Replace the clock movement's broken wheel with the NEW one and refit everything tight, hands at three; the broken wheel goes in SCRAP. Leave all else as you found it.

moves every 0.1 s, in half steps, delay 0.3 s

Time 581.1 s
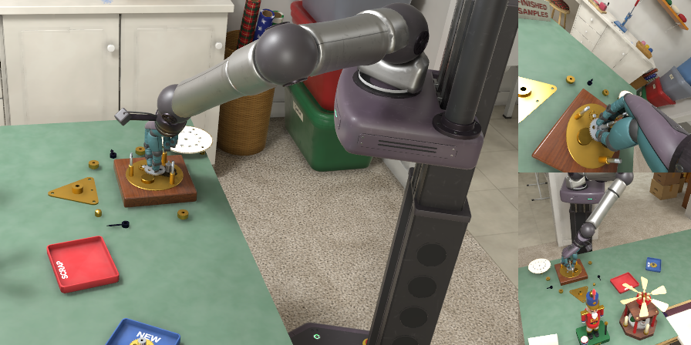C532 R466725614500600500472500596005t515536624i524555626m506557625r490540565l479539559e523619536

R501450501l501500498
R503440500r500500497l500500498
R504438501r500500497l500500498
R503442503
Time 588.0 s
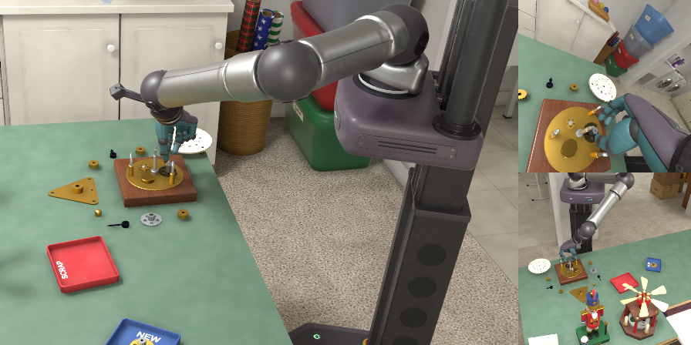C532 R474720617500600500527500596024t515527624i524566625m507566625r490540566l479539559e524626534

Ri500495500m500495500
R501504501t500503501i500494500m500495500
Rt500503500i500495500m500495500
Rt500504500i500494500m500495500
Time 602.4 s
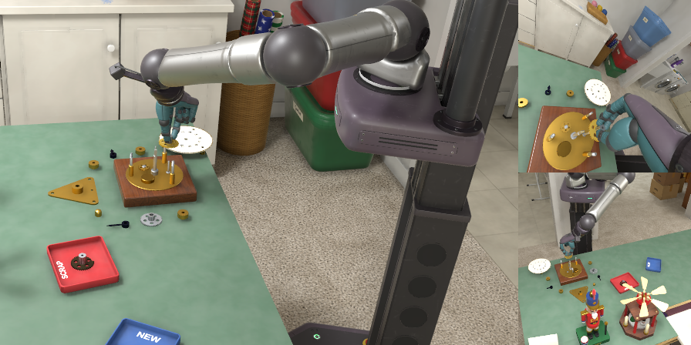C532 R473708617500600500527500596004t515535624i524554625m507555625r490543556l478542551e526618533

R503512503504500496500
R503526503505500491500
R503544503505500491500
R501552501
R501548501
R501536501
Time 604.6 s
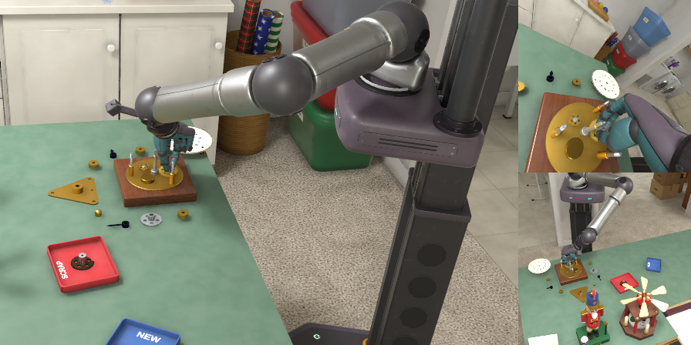C532 R473726617504600503527496596004t515536624i524554625m506555625r490543556l478542551e523633535

Ri498493498m499491496
Rt501516495
R501500501i498493497
Rt501516494m500491495
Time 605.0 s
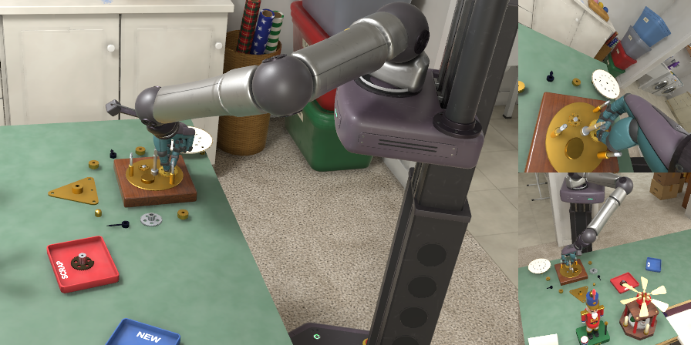C532 R473726617504600503527496596004t514536624i523554625m506555626r490543556l478542551e523633535

hold
hold
hold
Rt500512496i499494498m500493497
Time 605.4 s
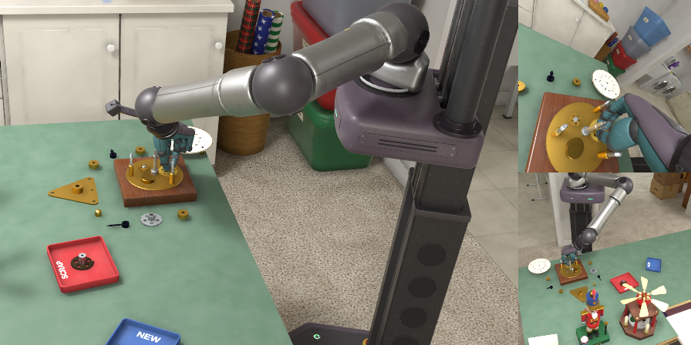C532 R473726617504600503527496596003t515536624i523554625m506555625r490543556l478542551e523633535

Rt500504499i500498499m500498499
Rt500499500i500501500m500501500
Rt500497500i500503500m500503500
Rt500495500i500505500m500505500
Rt500491500i500511500m500511500r500498504l500499504
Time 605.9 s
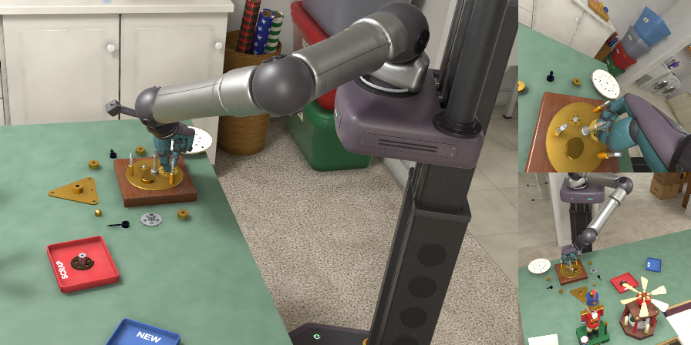C532 R473726617504600503527496596005t515535624i524554625m506556626r490543556l478542551e523633535

Rt500495500i500509500r500499504l500499503
R503500503m500505499r500498507l501498506
R502496504l500500503
R502476504i501503501m500499500r500500504l500501503
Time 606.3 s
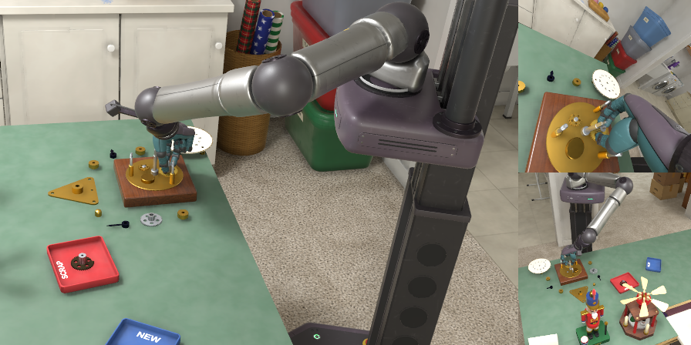C532 R473727617504600502527496596019t514528624i523562625m506564626r490542558l478541552e523633535

R501452499500498500500r500500502l500500502
R498420482499490501500r500500502l501500502
R494408459499482501500i500499500
R491428428497466503500r500500501l501500501e561448456
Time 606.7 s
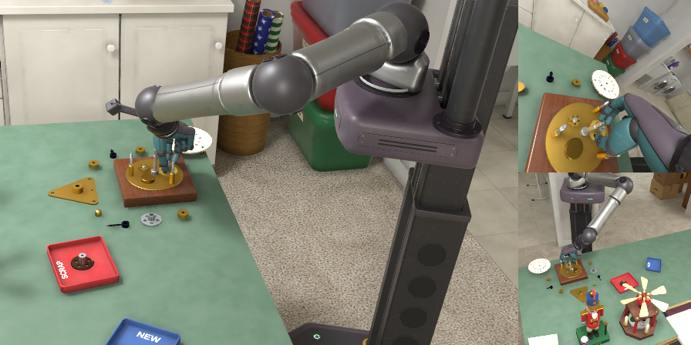C532 R473724617504600503527496596024t514527624i524567626m506566625r490541564l478541557e523631535

R487466400497456503500l500499501e576466448
R485512384497448503500e572492452
R484546383497448503500l500499501e567510458
R484570394497452503500r500500501
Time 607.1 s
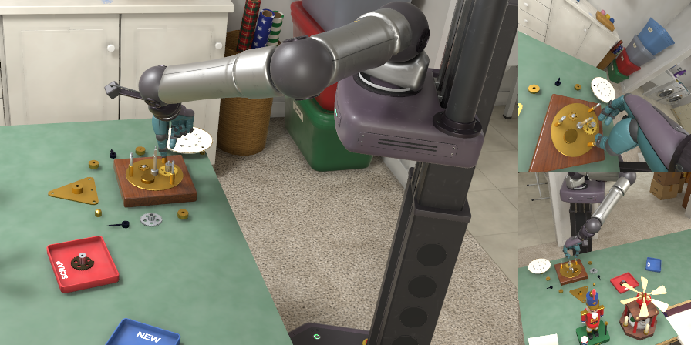C532 R472711607502600502511498599024t514527624i524566626m506566625r490541565l479540559e532621528

R489584407497458503500
R492580432496468502500
R496568455496478502500
R498542479
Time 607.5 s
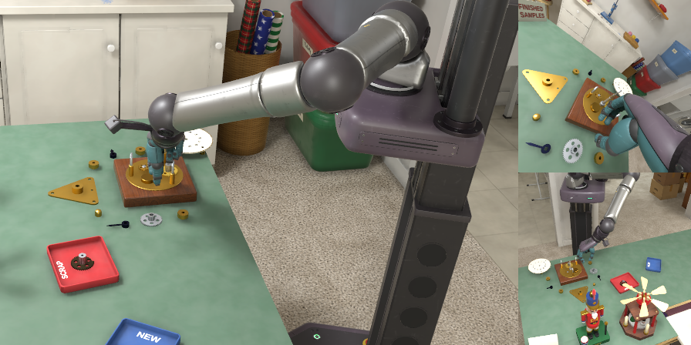C532 R468721587501600501482499598024t514527624i524566626m506566625r490541566l478539560e542625522

hold
hold
R504498501500500500500
R503498503
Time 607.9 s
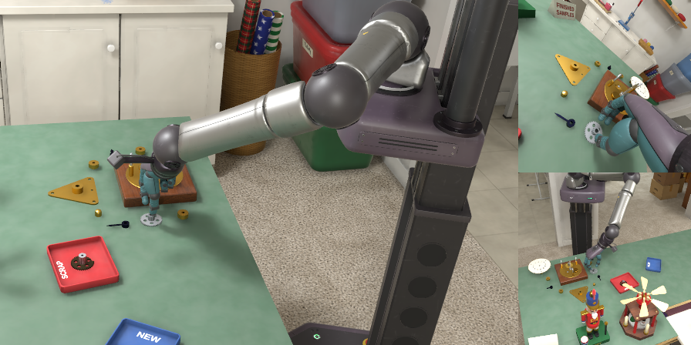C532 R468730581500600500473500596024t514527624i524566626m506566625r490541566l478539560e543629522

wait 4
R503510500
R503522500
R503528500
R503522500t501505500i500494500m500495500
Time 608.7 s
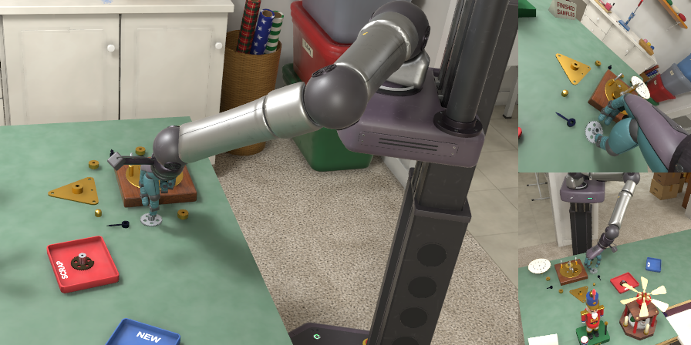C532 R468731581500600500472500596024t514527624i524566626m506566625r490541566l478539560e543629522

R501514501
Ri500494500m500495500
R501502501t500504500i500494500m500495500
Rt500504500i500494500m500495500
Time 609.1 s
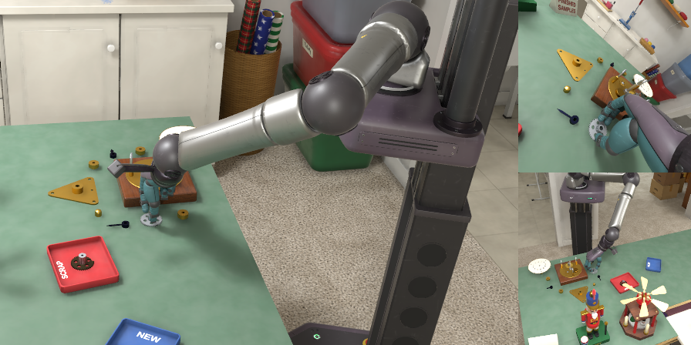C532 R468735581500600500473500596019t515530624i524563626m506564626r490541566l478539560e542632522

Ri500494500m500495500
Rt500499500i500493499
Rt500506498i499497498m500497498r500500499l501500499
R501496501t501513496i498496498m500495497r500500497l501500497
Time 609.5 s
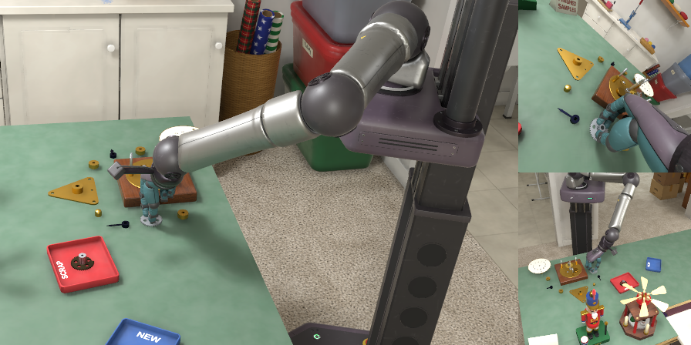C532 R468736581500600500472500596008t515534624i524556626m506558626r490541566l478539560e542633522

R502484504t502519493i498496497m500493496
R503466508t502517494i498494497r500500497
R502442524i498492497m499492496r500500497l501501497
R501422542t500514495i498491497e497446503
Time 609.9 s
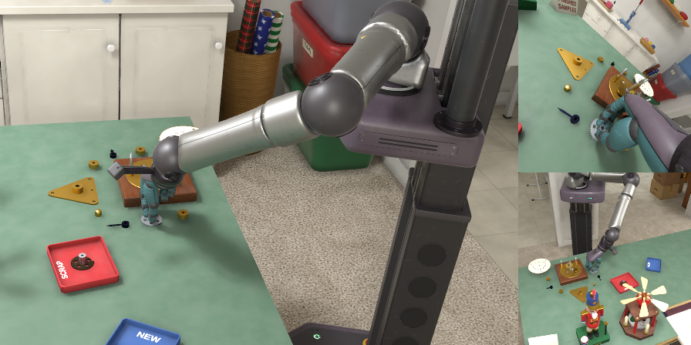C532 R468735581500600500472500596004t516536624i524555625m506556625r490540564l479539557e542632522

R498412564r500500497e488434510
R498410578r500500497l500500498e475432521
R497416588e467426529
R496422595r500501497l500500498
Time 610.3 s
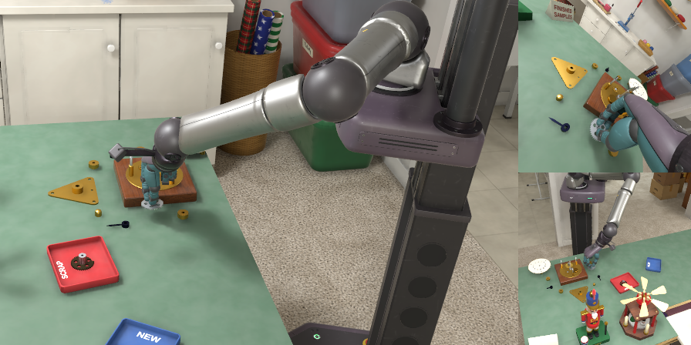C532 R468724587500600500472500596004t516537623i524555625m506556625r490540561l479540555e541624523

R498434602501500501500
R498446602
R500476585r500501499l500501499
R501500561
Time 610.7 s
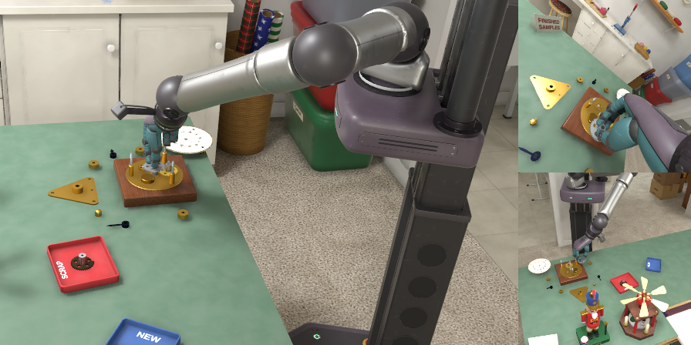C532 R467712600500600500472501596004t516537623i524555625m506556625r490541558l479540553e537614527

R502512532
R500508514r499501499l500501499
hold
hold
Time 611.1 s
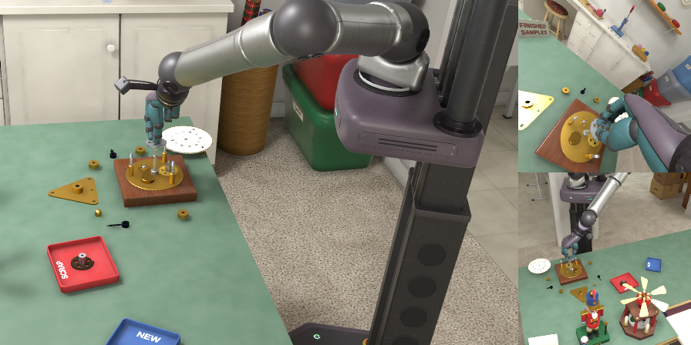C532 R466708614500600500472500596004t516537623i524555625m506556625r490542557l478541551e528607535

hold
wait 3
R503506500506500503500
R504514498510500507500
R504518498510500507500
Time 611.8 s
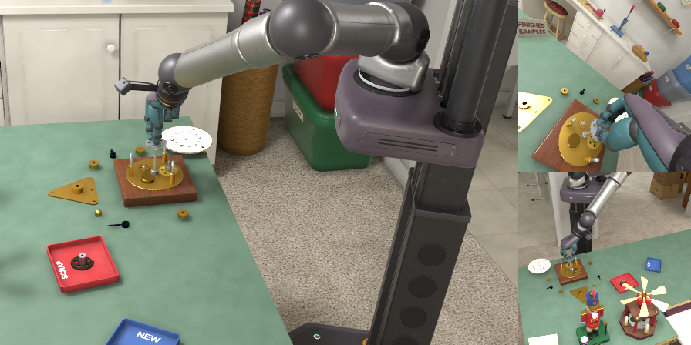C532 R466709614500600500472500596004t516537623i524555625m506556625r489542556l478542551e527607536

R503516500
R503514503t499514495
R503514503
R501510501
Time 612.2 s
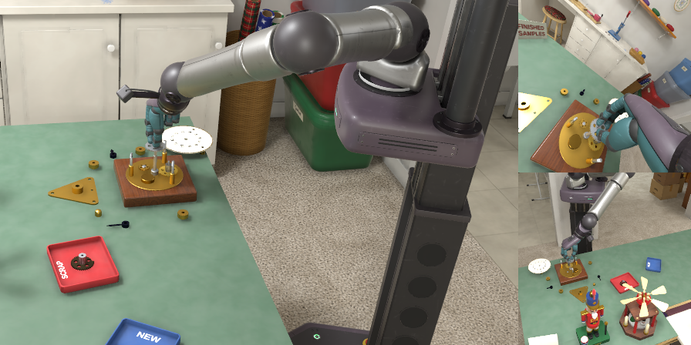C532 R466711614497600505472494596004t516537623i524555625m506556625r489542556l478542551e529613532

R501504501
hold
hold
hold
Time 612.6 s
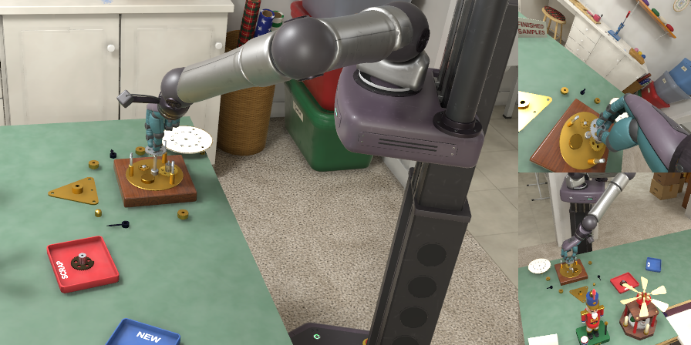C532 R466713614497600505472494596003t515537623i524554625m506556625r489542556l478542551e529614532

hold
R501512501
R501526501
R501538501
R503542503
R503542503
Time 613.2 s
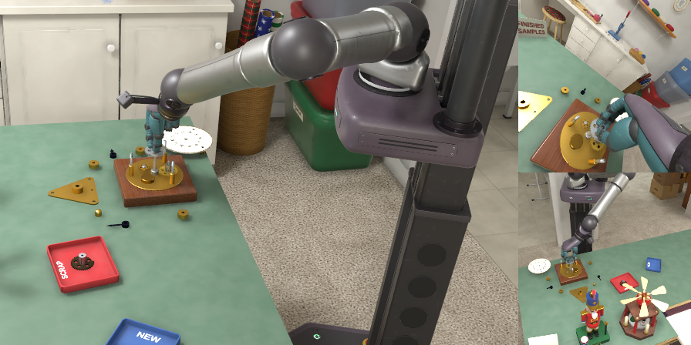C532 R466715614497600505473494596003t515537623i524554625m506556625r489542556l478542551e528616532

R504540501
R503534500
R501524501
R501514501
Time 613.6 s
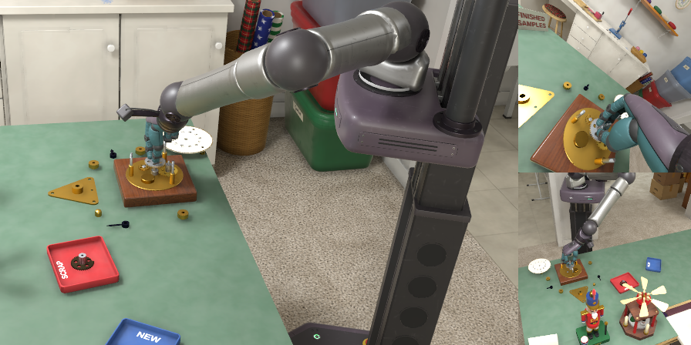C532 R466722614497600505473494596003t515537623i524554625m506556625r489542556l478542551e527621533

hold
hold
hold
Rt500507498i499496499m500496499
